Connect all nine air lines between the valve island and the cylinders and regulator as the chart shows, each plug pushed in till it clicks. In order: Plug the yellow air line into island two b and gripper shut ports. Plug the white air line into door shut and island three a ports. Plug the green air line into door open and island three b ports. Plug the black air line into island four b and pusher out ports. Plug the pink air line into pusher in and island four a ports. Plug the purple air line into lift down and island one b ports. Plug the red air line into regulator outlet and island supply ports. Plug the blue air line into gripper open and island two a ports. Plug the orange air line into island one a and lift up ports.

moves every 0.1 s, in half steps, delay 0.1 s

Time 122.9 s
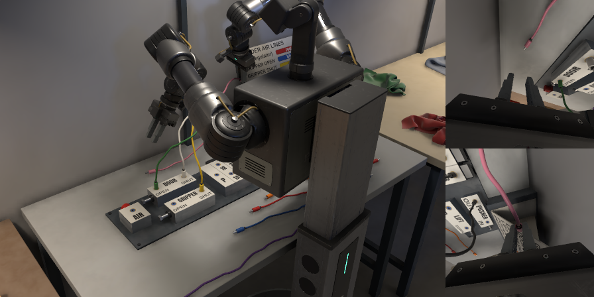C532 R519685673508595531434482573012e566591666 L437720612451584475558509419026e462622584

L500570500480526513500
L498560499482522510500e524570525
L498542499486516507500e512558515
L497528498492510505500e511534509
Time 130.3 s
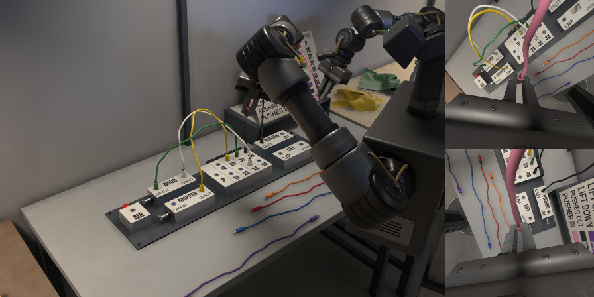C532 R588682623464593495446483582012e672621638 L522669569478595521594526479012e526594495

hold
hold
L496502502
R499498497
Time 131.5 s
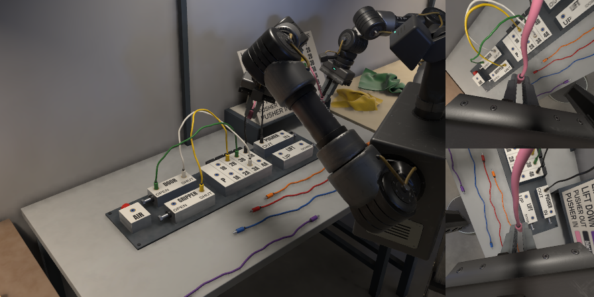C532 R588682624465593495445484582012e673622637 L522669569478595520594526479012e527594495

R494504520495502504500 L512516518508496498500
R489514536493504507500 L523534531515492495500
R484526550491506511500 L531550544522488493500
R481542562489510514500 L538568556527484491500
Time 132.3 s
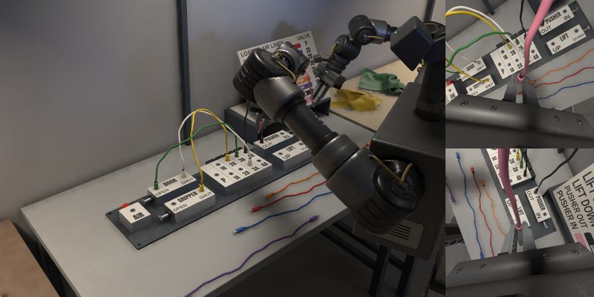C532 R581697644451586485456490589012e676636640 L533693587481587545598519504012e521614503

R478576567485510519500 L533594555535480490500
R477578564485512519500 L530594553535480490500
R480580561485512516500 L525592550535480490500
R482574550486510515500 L519586544533482490500
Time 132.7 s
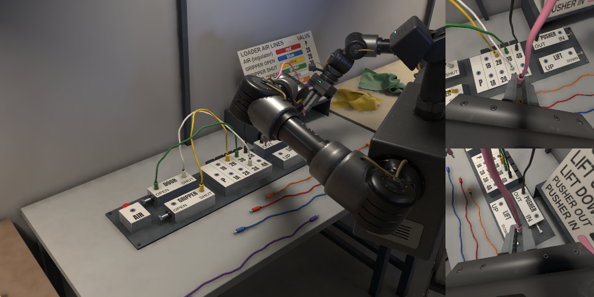C532 R577710656441578481463495593012e673642641 L539709597480577560597510520012e520634509

R484566540489508514500e477538509 L513574535529486492500
R486550525492508512500 L507554522522490495500
R492532512495506508500 L505534510514492497500
R495512504 L501516503
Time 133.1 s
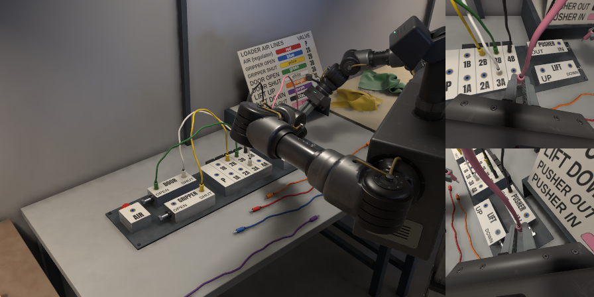C532 R574723663433571478469500595012e669648642 L542723604477566571595501531012e520648511

R500504500
hold
hold
L500498500
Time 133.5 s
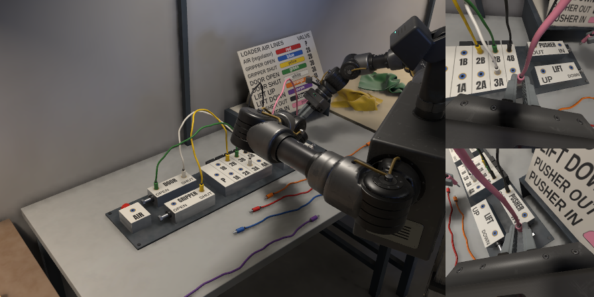C532 R574724663433571478469500595012e669648642 L542724604476566571595500531012e520649511

hold
R498498499
hold
R497498498
R498498499
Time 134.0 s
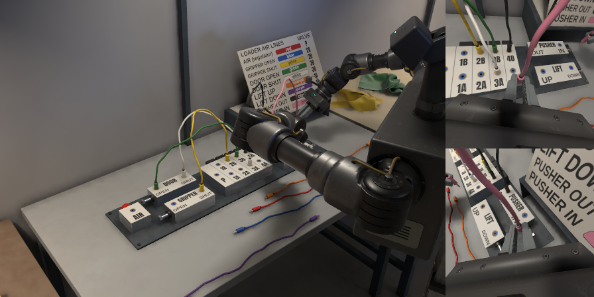C532 R574724663433571478469500595012e669648642 L542724604476566571595500531012e520649511

L500500500
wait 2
R494502498 L498502503
R487504498 L492504509
R475508498 L485508516
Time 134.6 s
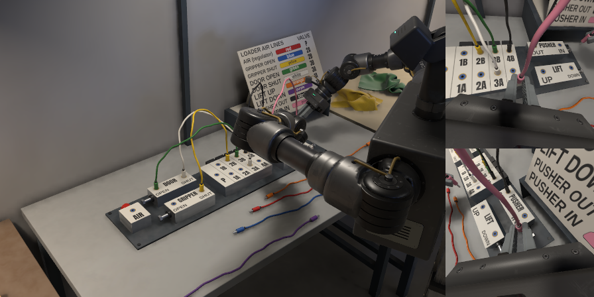C532 R573724663433571478469500595012e667648643 L541724605476566571595500531012e520649511

R465512499500498500500 L478512524
R457516496 L476516530503498499500
R454518497 L476520530e502534501
R463522498500500500500 L479522525e504538501
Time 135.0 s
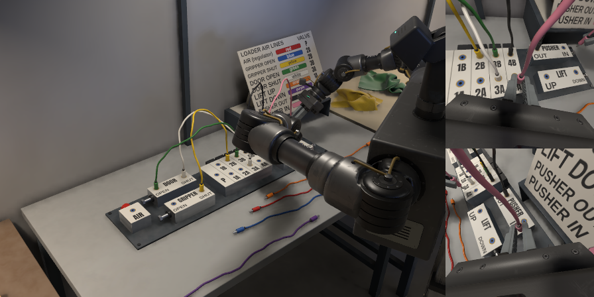C532 R566727663433571477468500595012e659649644 L537727610476565572595500532012e522654512

R471522500 L482522517
R482524498 L491522511
R493522500 L498522503
R499520497 L500520500
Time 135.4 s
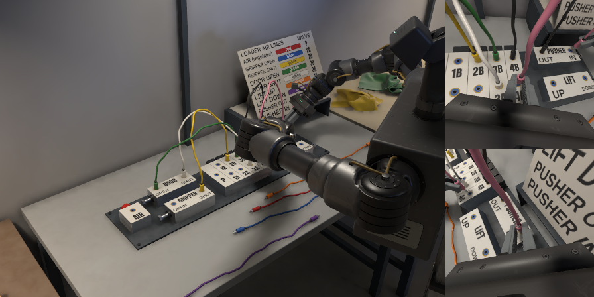C532 R560732663433571477468500595012e654652644 L534732613476565572595500532012e523658513

R501516498 L498516499e501518498
R501514498 L501514498e497526493
R501512498 L501512498e497524493
R501508498 Le498514496
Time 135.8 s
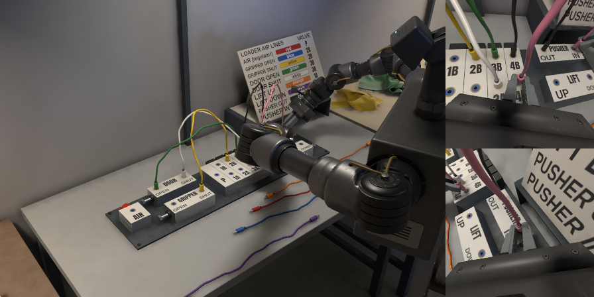C532 R560734663432570478468499595012e654653644 L534734613475565572595500532012e523662512

hold
hold
hold
hold
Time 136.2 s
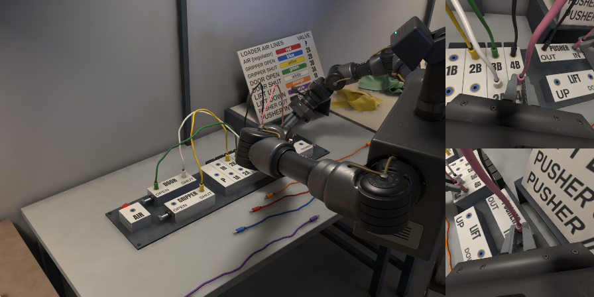C532 R560734663432570478468499595012e654653644 L534735613475564573595500532012e522663512

R501516498 L500514500
R501524498 L500522500
R501530498 L500526500
R501534498 L500528500
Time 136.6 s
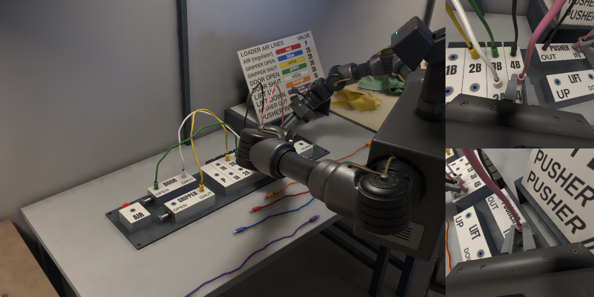C532 R560735663432570478468499595012e653654644 L534736613475564573595500532012e523664512

R501530498 L500524500
hold
R501520498 L500516500
R501510498 L500508500
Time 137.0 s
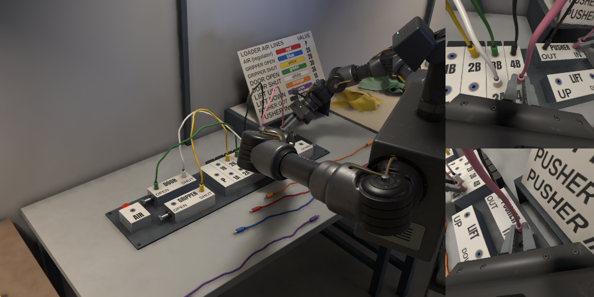C532 R560736663431569478468498595012e653655644 L534736613475563573595500533012e523665512

R501502498 L500502500
R501496498 L500498500
R501498498 L499500497
R501502498 L499504497
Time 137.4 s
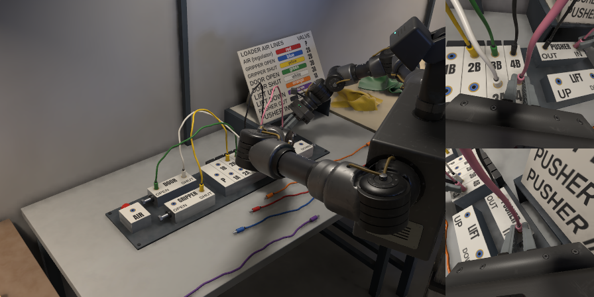C532 R560736663433570478468500595012e654654644 L534736613476565572595500532012e523664512

hold
hold
hold
L500500500500500500500
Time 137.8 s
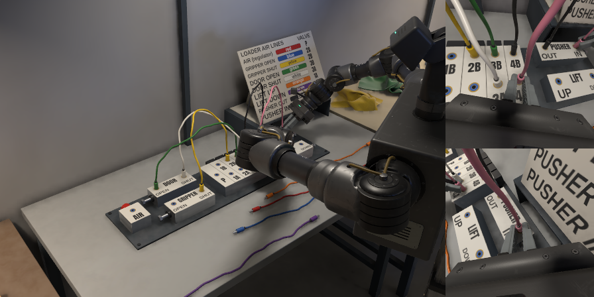C532 R560736663433570478468500595012e654654644 L534736613476564573595500532012e523664512

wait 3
R501502498498500499515 L500500500500500500514
R501502498498498499514
hold
hold
L500500500
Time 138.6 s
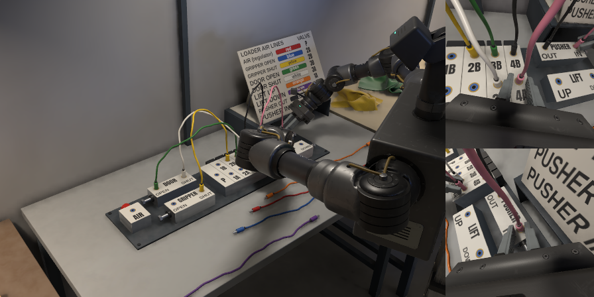C532 R561736663433570477467500595026e653654644 L534736613476564572595500532026e523664512

hold
R503496499 L501498496
R511490502 L503492488498500499500
R519480503501500498500 L505484474496500499500
R527466499502500497500 L505478456494502501500
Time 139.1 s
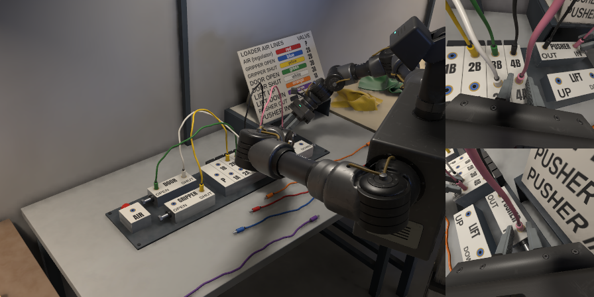C532 R562734663433571477467500595026e655653644 L535735611476566572595500532026e521663511

R529458485505500492500 L498476437491506503500
R525454466507498485500 L489478419482510505500
R516456446510496480500 L475484407477512506500
R507466431513494477500 L463494399471514508500
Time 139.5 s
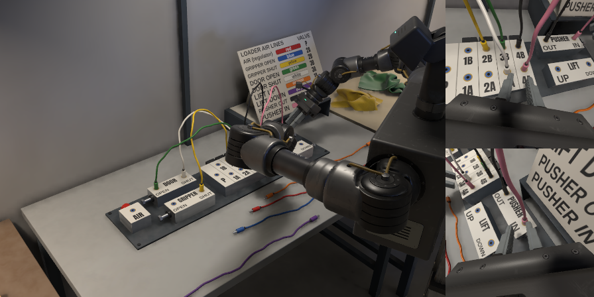C532 R567726659438576479467499594026e662647644 L534731598477571567596505527026e512655504

R500476416513494473500 L456502395467518510500
R496482411513494473500 L453506393465520510500e462448459
R495486409513494473500 L451506392465518510500
R497490410514494471500 L451504392463518509500
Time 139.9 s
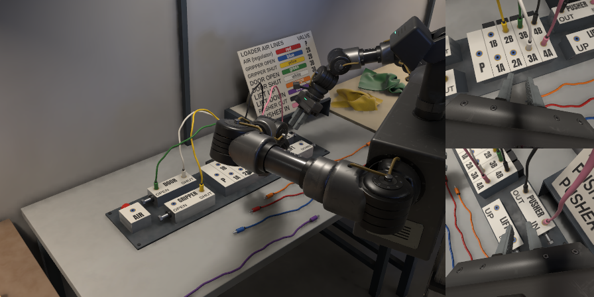C532 R567721640455588486462496593026e658641644 L524731575480583551598517511026e504646494

R496492407514494471500e425456501 L451504392463518509500
R496494407513494473500 L451504392465518510500
R496494407513494473500 L449506391465518510500
R498494408514494471500 L450504393465518510500
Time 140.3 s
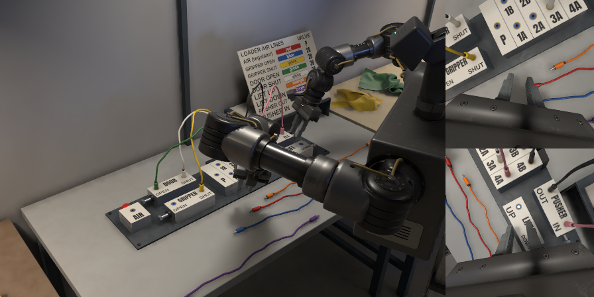C532 R567720622473596494458494590026e641633643 L515731553479592533597524494026e499638486

R498496408516494472500 L450504393463518509500
R499498406515494474500 L450504393463518509500e487470468
R499500406513494473500 L448504392465518510500e489470469
R499500406514494471500 L448504392465520510500e489476469
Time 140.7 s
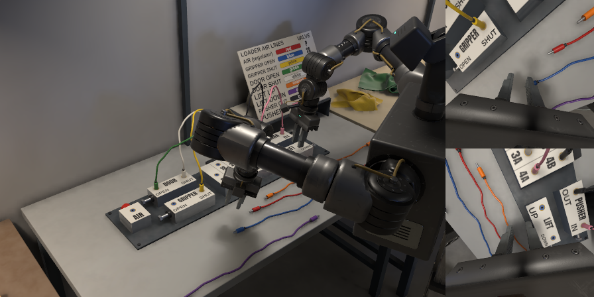C532 R567719603492600503453493588026e615625636 L505732532475596513593527475026e496632479

R501502407514494471500 L448504392465518510500e491480473
R501502407513496473500e367476411 L450504393466518509500e495484475
R501504407513496473500e373468394 L451504396466518509500
R502506408513494473500e381472382 L449502395465518510500
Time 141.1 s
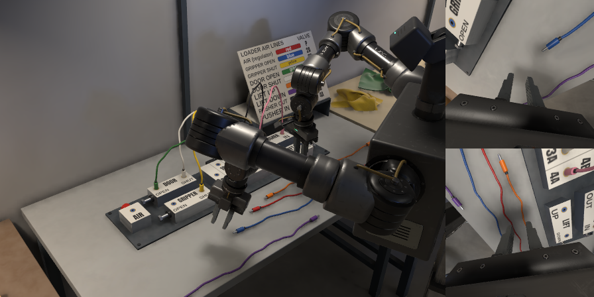C532 R567720584511598514449494586026e588620618 L494733510470595494587525457026e495629473

R504508410514494471500 L449504395465518510500
R503510407513494473500e405504378 L448502397465518510500
R505514408513494473500e414502368 L447502399465518510500
R507518412515494474500e425516370 L446502400467518510500
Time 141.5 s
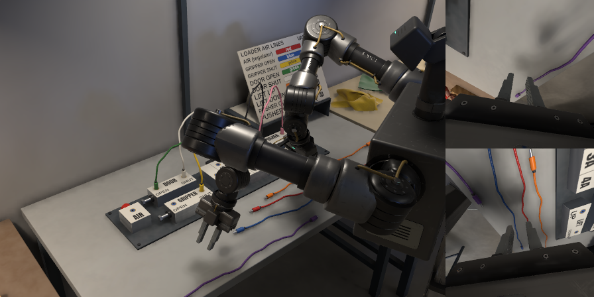C532 R568722566529593524444496583026e568619592 L484734489461589476579518441026e493629469

R511522417515496474500e436534375 L445504397467518510500
R515532422513496473500 L442504398465518510500
R519538434512494474500 L444504406466518511500
R521542449511494476500 L448504418470516509500
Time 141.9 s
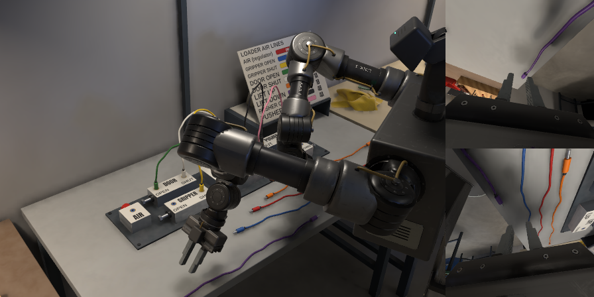C532 R571728550544583534441498580026e557628569 L473735469451579462569508428026e491632465

R520538465510496480500 L460504433477512506500
R516528479508498488500 L471500453482508505500
R510518488504498493500 L482500472490506505500
hold
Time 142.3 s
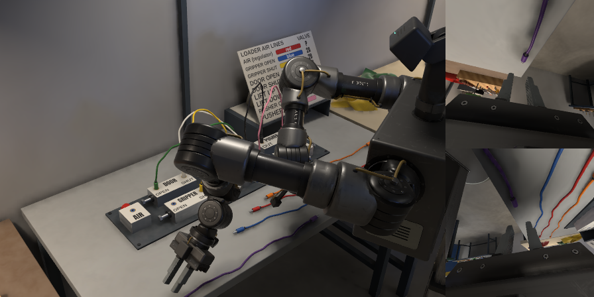C532 R574734545551576540439500579026e554636558 L466735459446572456564501423026e490635462

hold
hold
L500500500
hold
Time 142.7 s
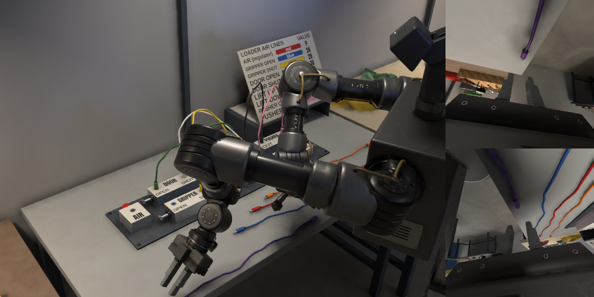C532 R574734545552576540439500579026e553637557 L466735458445571455563500423026e490635462

hold
R502502501
hold
hold
hold
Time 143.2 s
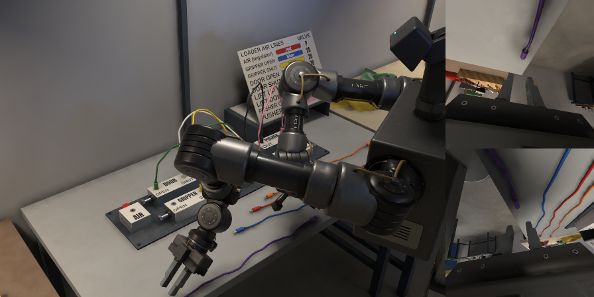C532 R574735545551576540439500579026e553637557 L466735458445571455564501423026e490635462

R502508501500500500495 L502506501500500500495
R501516503 L502514501
R501530503500498500500 L502528501
R501538503 L502536501
R502548501500496500500 L503546499498502499500
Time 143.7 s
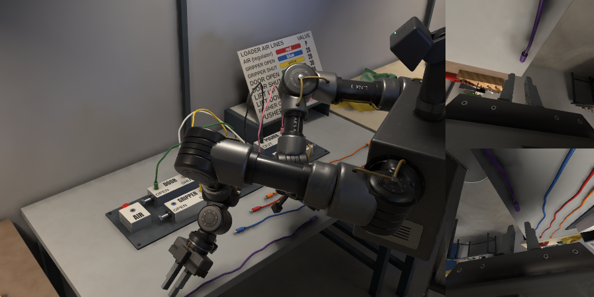C532 R575739545551576541438500579021e553641557 L466739458445571455564500423021e490639463

R499550502e497552498 L500546500e497546501
R502544501e498552503 L501542498
R502534501500500500500e499542504 L500534500
R500522500e500526500 L502522501
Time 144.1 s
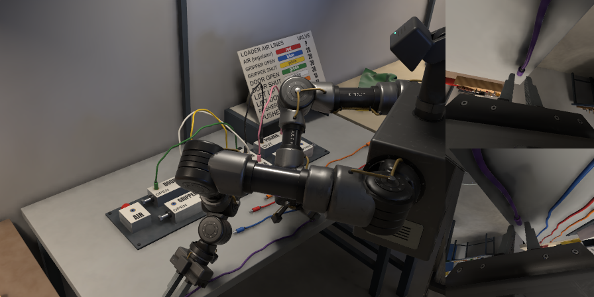C532 R575748546551576541437500578021e553651556 L466748458445571455563500422021e489648464

R500514500 L502512501
hold
L500504500
hold
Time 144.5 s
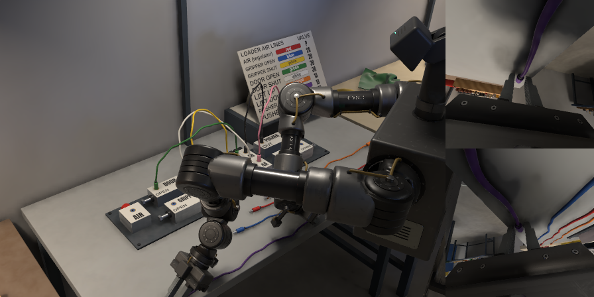C532 R575750546551575541437500578021e553653556 L466750458445570455563500422021e489649464

R500504500500500500479 L500504500501500498479
hold
hold
hold
L500504500
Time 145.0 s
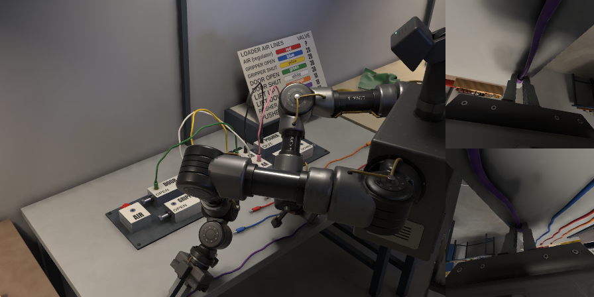C532 R575750545551575542437500578012e553653556 L466750458445571456563500422012e489649464

L500504500500500500500
hold
hold
R499492502 L502492501
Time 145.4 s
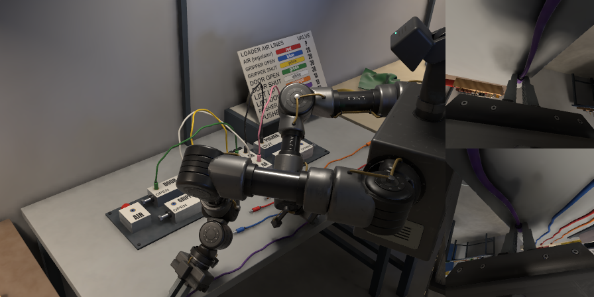C532 R575750545551575541437500578012e553653556 L466750458445571455563500422012e489649464

R496478502 L502478504
R493460503498500503500 L506456509503498499500
R492446505495500504500 L514440511507494500500
R489436514492500509500e508420532 L521426519513490499500e507422497
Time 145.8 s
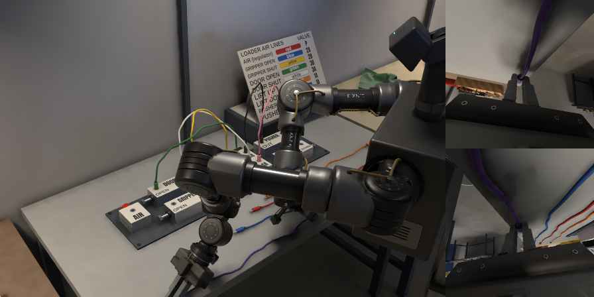C532 R573745546550576541437500578012e553646559 L467745459446572456564501423012e489642463

R484434525490500512500e515406543 L526418526517486499500e513406502
R482438536486500517500 L531418532523482501500e514406490
R482446543484500518500 L534422536527478499500e513416473
R479448546482500520500 L533422538530476498500
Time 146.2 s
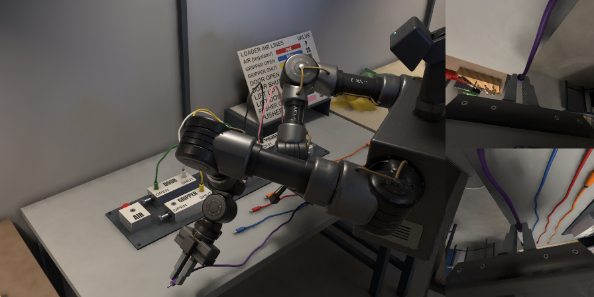C532 R570731552541585533437500577012e557629571 L473727465451578462572513432012e492624461

R478448545483500522500 L533422538530474498500
R478446545483500522500 L534422539532476499500
R479446544483500522500 L534424539532476499500
R479446546482500520500 L534422539530476498500
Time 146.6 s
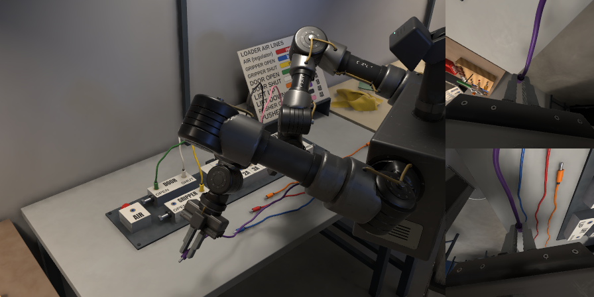C532 R566722560529593524437500577012e567616589 L479713472456585471582524447012e496609453

R478446545482500520500 L533422541530476498500
R478446545484500521500 L530422541530476498500e530438465
R478446545483500522500e579472580 L532422540530476498500e533440464
R477444542483500522500 L532422540531478501500
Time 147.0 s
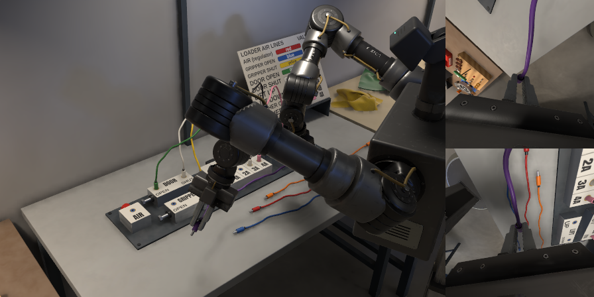C532 R561710569515598512437500577012e582608606 L486697481461590482589533468012e502597445

R479444544483500522500 L532420542532478499500
R476442544483500522500 L530418541532476499500
R478442545484500521500 L529420540530476498500
R481448540484500518500 L526430536526480500500
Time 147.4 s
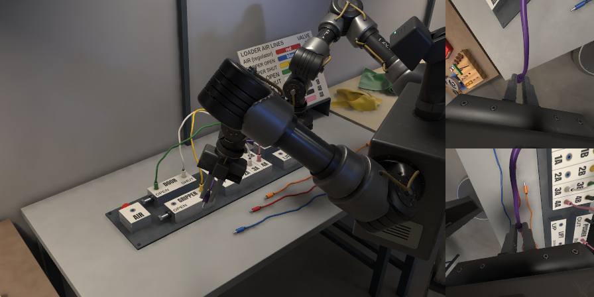C532 R556699578499600500437500577012e600604619 L492680489463593496592537491012e508588438

R484456532487500516500 L523440531522484500500
R487468523491502511500 L516456523517488499500e523476484
R490478515495500508500 L509472515511492498500
L502486504506496499500
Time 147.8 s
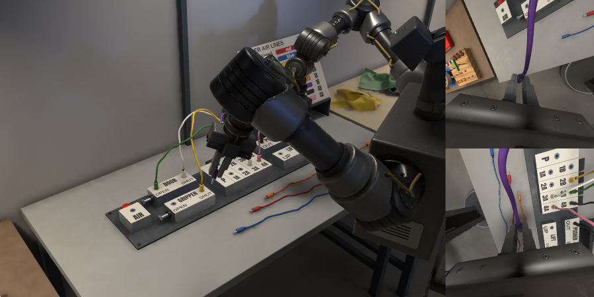C532 R553691584490599491437500578012e610604625 L496669495463593505593537506012e512583435

R497498501499500502500
L500500500
R500500500
hold
